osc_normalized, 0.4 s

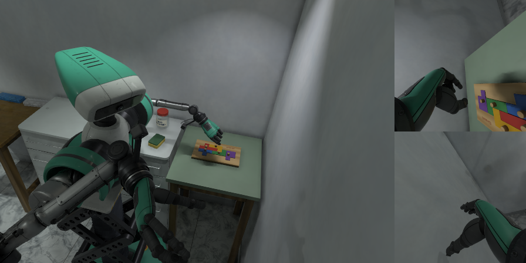R 405 -413 651, 97 -11 -23, -9 -99 8, 96, tips 15 -12 123, 21 106 124, 4 106 125, -13 107 122, -28 104 102. L 409 474 153, 53 32 -78, -56 83 -4, 15, tips 15 -26 124, 15 -68 126, 6 -43 74, -10 -40 66, -22 -40 59. Base. Camera 431 -705 1097, -9 79 -61, 98 18 8

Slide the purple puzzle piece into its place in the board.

done
